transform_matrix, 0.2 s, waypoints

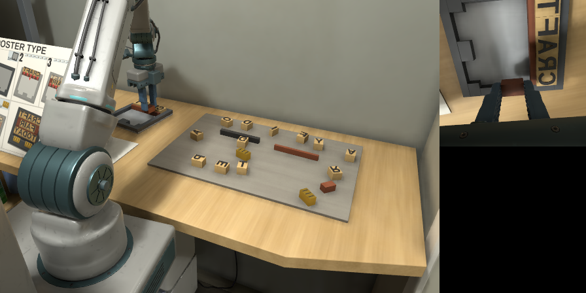R 592 136 61, 0 -1 -100, 96 -27 0, 29. Base. Camera -306 -354 503, 83 24 -51, 28 -96 2
matrix: 0.271 0.963 0.001 0.592 0.963 -0.271 -0.008 0.136 -0.007 0.003 -1.000 0.061; gripper: 0.029
base: 0.000 0.000 0.000

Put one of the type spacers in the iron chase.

matrix: 0.271 0.963 0.000 0.592 0.963 -0.271 -0.007 0.136 -0.007 0.002 -1.000 0.056; gripper: 0.024
